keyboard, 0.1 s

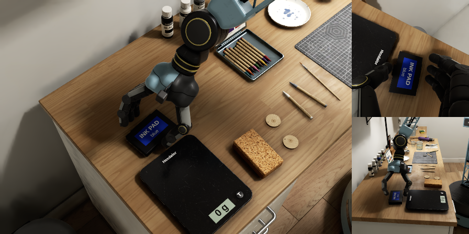R -67 844 515, -45 82 -34, -82 -24 52, 83, tips 0 -55 176, 30 51 178, 0 51 178, -30 51 178. Camera 895, 0 84 54, 100 0 0

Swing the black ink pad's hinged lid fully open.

> a2 f2 w2 x6 thumb 0 -5 0 index 0 3 0 middle 0 3 0 ring 0 3 0
